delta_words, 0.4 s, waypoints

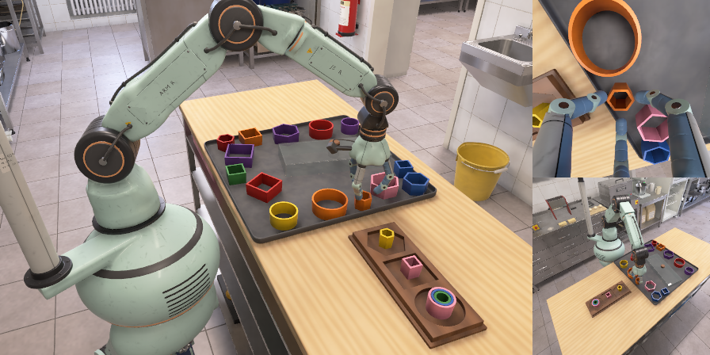R 238 644 897, -1 100 0, 56 0 83, 47, tips 0 -32 147, 28 16 147, -27 16 147. Base. Camera 705, -1 56 83, 100 1 0

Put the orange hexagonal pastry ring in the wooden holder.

R left 1 down 8 near 1 ccw 1 open 1t500500500i500500500m500500500 B500500500
